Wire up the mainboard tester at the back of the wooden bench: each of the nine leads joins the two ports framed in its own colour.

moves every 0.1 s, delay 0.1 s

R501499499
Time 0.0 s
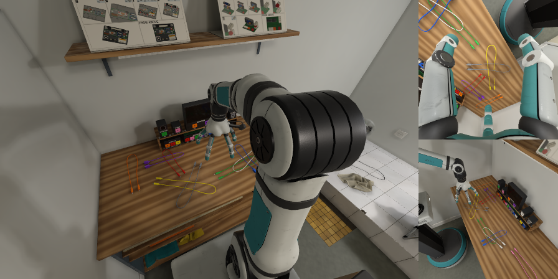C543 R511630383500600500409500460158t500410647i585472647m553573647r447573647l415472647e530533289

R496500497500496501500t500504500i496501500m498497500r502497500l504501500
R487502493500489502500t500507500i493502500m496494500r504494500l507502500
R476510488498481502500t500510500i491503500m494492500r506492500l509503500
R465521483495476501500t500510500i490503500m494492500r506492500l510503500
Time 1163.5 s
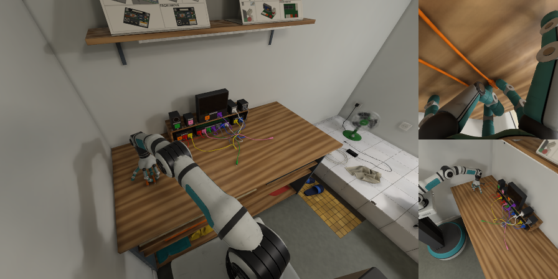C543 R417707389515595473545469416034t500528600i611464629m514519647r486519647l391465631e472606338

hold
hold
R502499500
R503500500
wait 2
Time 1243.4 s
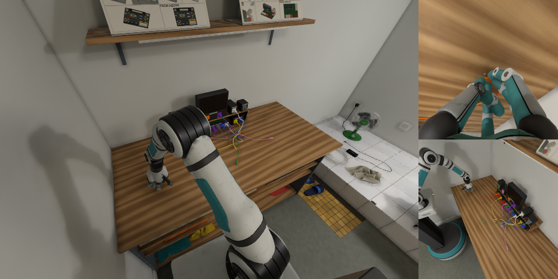C543 R431700373487599500401487501022t500528599i513496646m510511647r490510647l487495647e487562323

R513499505500484500500
R512499505500485500500
R512499506500486500500
R511499506500487500500
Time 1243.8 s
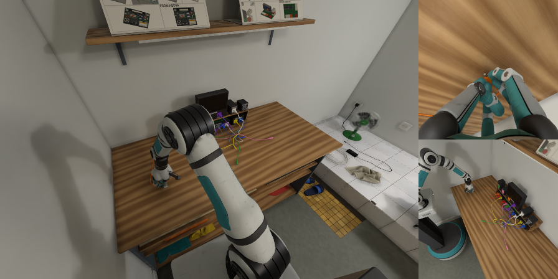C543 R435699375487599497403487480022t500528599i513496646m510511647r490510647l487495647e488561325

R510499505500489500500
R509499505500490500500
R507499504500491500500
R505499502500495500500
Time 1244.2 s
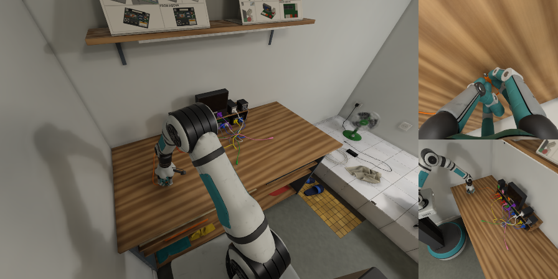C543 R439699377488599495408487463022t500528599i513496646m510511647r490510647l487495647e490562327

hold
hold
hold
hold
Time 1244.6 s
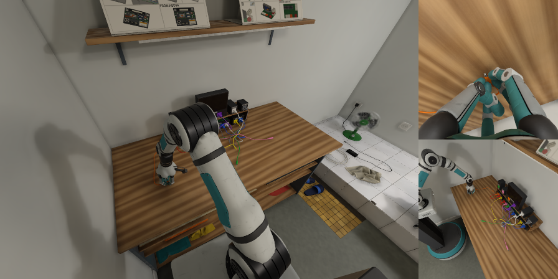C543 R441699378488599494411487457022t500528599i513496646m510511647r490510647l487495647e490562327

hold
B500494500
B501482500
B501467500
R504498501500500501500 B502454500
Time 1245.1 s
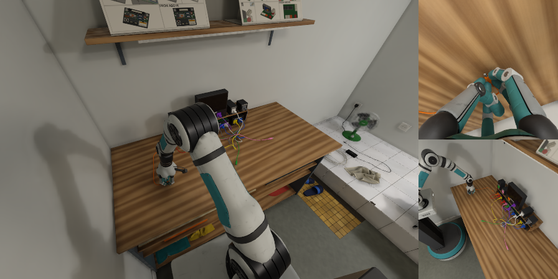C543 R443699379489599494411487457022t500528599i513496646m510511647r490510647l487495647e493562328

B502445500
B502441499
B502442499
R499499499 B502447500
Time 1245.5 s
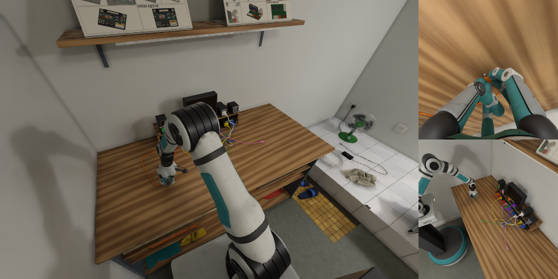C543 R445698382488599494410486458022t500528599i513496646m510511647r490510647l487495647e494560331

B502457500
B501469500
B500484500
hold
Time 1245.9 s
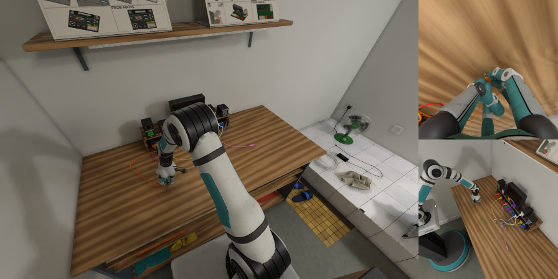C543 R442700377488599494411486457022t500528599i513496646m510511647r490510647l487495647e491563326

hold
hold
hold
hold
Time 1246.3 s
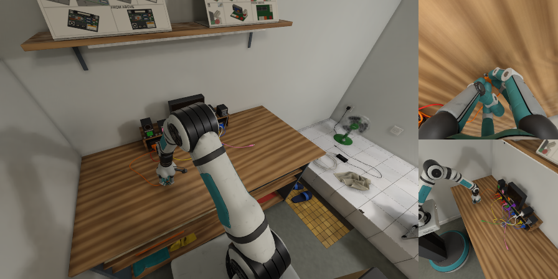C542 R440694381488599494411487457022t500528599i513496646m510511647r490510647l487495647e490557330

B500500500
hold
hold
hold
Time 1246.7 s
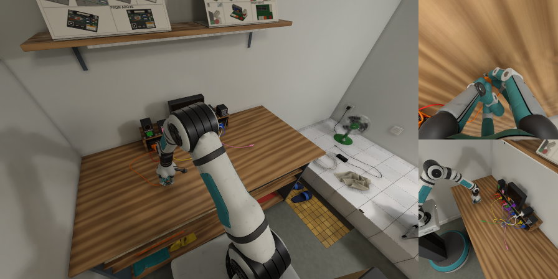C542 R440694381488599494411487457022t500528599i513496646m510511647r490510647l487495647e489557330

hold
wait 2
R502499503500498500500
R504499507500495500500
R504499511500493500500
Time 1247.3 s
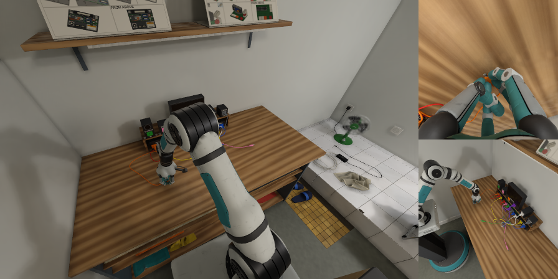C542 R440694382488599494412487455022t500528599i513496646m510511647r490510647l487495647e490557331

R503499514500493500500
R501499518500492500500
R500499522500491500500
R499499525500491500500
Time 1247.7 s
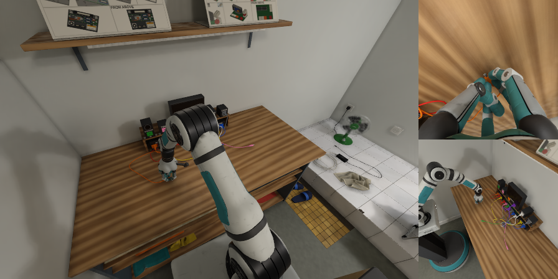C542 R441694389489599492418487445022t500528599i513496646m510511647r490510648l487495647e490560334

R497499527500490500500
R495499529501490500500
R495499531501490501500
R495499531500490501500
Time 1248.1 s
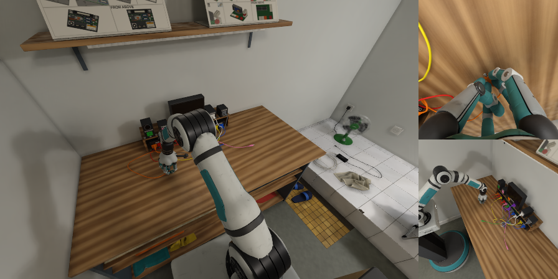C542 R439694401490599491426487433022t500528599i513496646m510511647r490510648l487495647e489567339

R496499531500490500500
R497499529501490500500
R499500527501491500500
R501500524500492500500
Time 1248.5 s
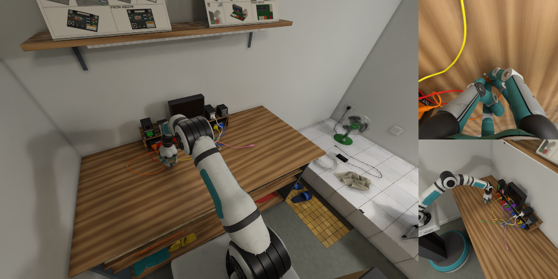C542 R437694414492599490437487423022t500528599i513496646m510511647r490510648l487495647e488577346

R502499521500493500500
R503499517501493501500
R504499513501494501500
R503499508
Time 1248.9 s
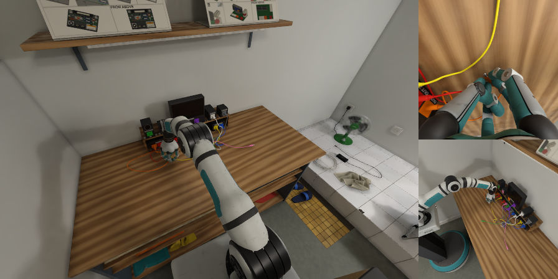C542 R437694423493599489446487417022t500528599i513496646m510511647r490510648l487495647e488586350

hold
R501499499500500500500
hold
hold
hold
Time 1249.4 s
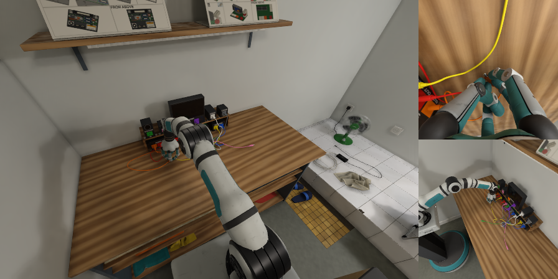C542 R438694424493599489447487416022t500528599i513496646m510511647r490510648l487495647e488588351

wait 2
R503499503498500501500
R504499507497500502500
R506501511496499503500
R506501512495499503500
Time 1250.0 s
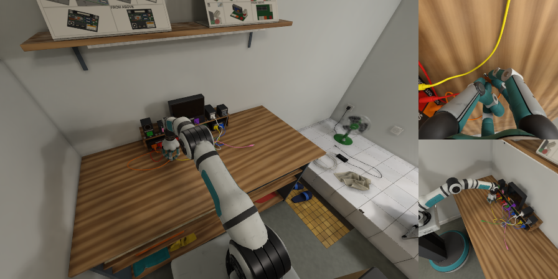C542 R438695426492599487448484416022t500528599i513496646m510511647r490510648l487495647e489591353

R507503513494500503500
R507503513494500504500
R507504511496499504500
R505503507498499503500
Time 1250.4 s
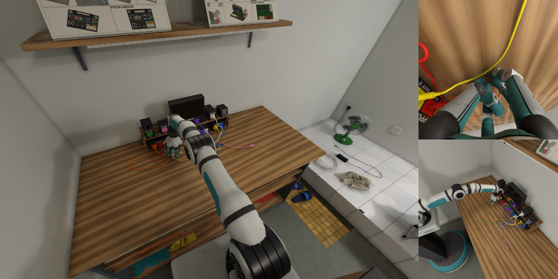C542 R440696431487597478449475418022t500528599i513496646m510511647r490510648l487495647e491605357

R503501502499500501500
hold
hold
hold
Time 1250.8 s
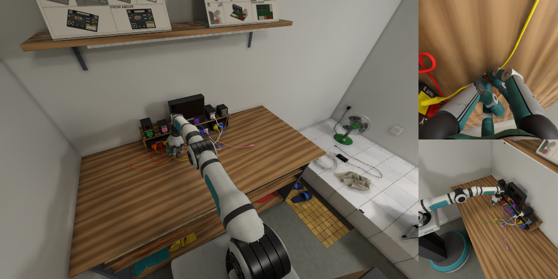C542 R441697433485596476450472418022t500528599i513496646m510511647r490510648l487495647e492612358

hold
hold
R501498498
hold
R502499498
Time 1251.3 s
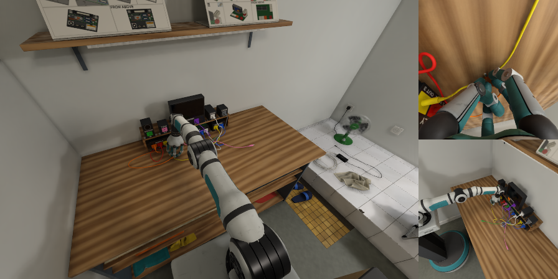C542 R441697433485596476450472418022t500528599i513496646m510511647r490510648l487495647e492612358

hold
hold
hold
hold
hold
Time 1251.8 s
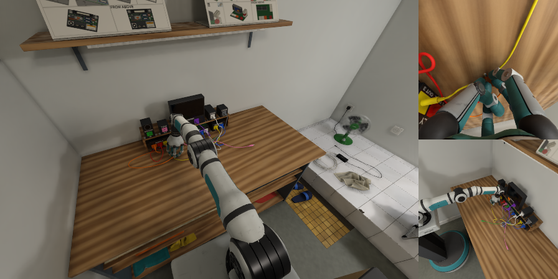C542 R441697433485596476450472418022t500528599i513496646m510511647r490510648l487495647e492611358

R501499500502500499500
R502499502504499498500
R502500503504499498500
R502501503503500498500
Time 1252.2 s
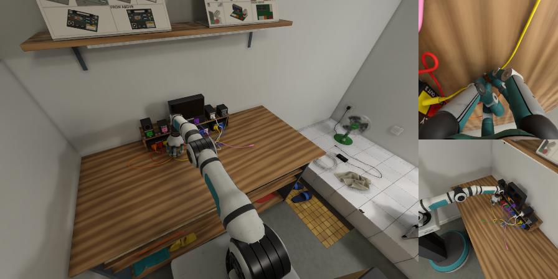C542 R442697434487597479450476417022t500528599i513496646m510511647r490510648l487495647e492609358

R502501502
R501501501
R502501500
R502501499
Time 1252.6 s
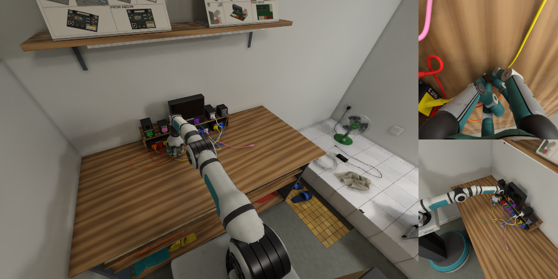C542 R442698435489598481450478416022t500528599i513496646m510511647r490510648l487495647e491611358

hold
R501499499
hold
hold
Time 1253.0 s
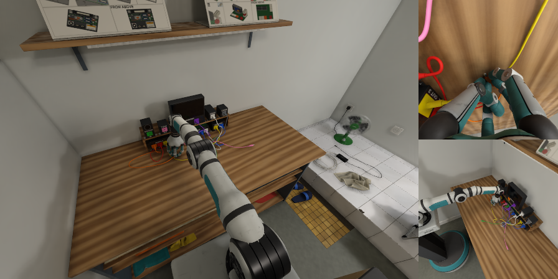C542 R442699436489598481450478416022t500528599i513496646m510511647r490510648l487495647e491612358

hold
hold
Rt500500501i502499500m503504500r497504500l498500500
hold
hold
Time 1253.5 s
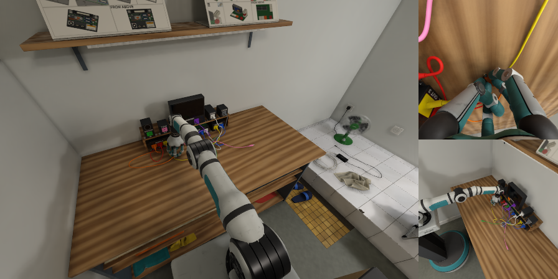C542 R442699436489598481450478416024t500528600i514495646m510512647r489512647l486496647e491612358

Rm503504500r497504500
Rt500500499m502505500r498505500
Rm502505500r498505500
Rm501504500r499504500
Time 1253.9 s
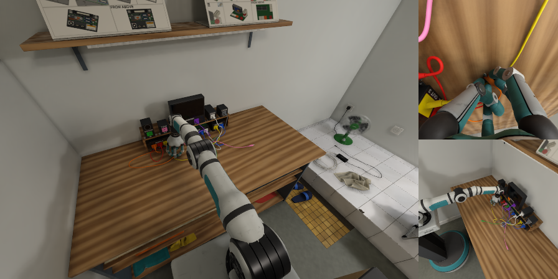C542 R442699436489598481450478416031t500528600i515495646m513517647r486517647l485495647e491612358

hold
hold
R501497498t500500501
R501495498
R502492498
